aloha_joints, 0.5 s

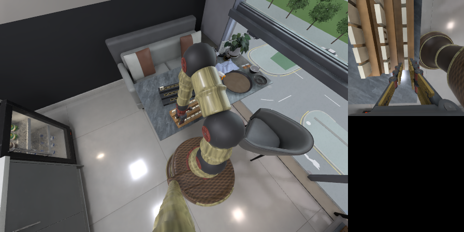R joints 2 17 48 110 1 7 -104, 400 -9 68, -1 0 -100, -98 -20 1, 19. Torso joints 256. Base. Camera 35 172 1018, 41 -14 -90, -31 -95 0
[0.027, 0.289, 0.830, 1.912, 0.010, 0.118, -1.809, 0.15, 0.256, 0.000, 0.000, 0.000]

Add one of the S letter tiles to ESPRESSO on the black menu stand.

[0.025, 0.346, 0.850, 1.884, -0.031, 0.060, -1.766, 0.07, 0.255, 0.000, 0.000, 0.000]
